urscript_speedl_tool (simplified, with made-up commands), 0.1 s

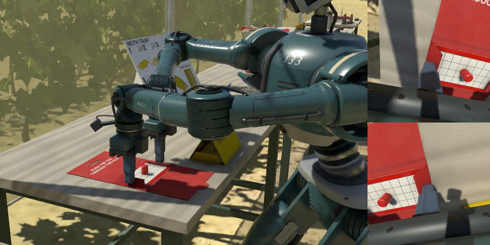R -58 485 1195, 0 100 1, 40 -1 91, 0. L -126 479 1044, -1 100 1, 40 0 92, 0. Base. Camera 503, 1 30 95, 100 -2 0

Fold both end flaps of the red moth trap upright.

right: speedl(in_tool([-0.002, 0.030, -0.069, 0.00, 0.00, 0.00]), a=5)
right: rq_move(255)
left: speedl(in_tool([-0.002, -0.030, -0.060, 0.00, 0.00, 0.00]), a=5)
left: rq_move(255)
set_base([0.000, 0.000, 0.00])
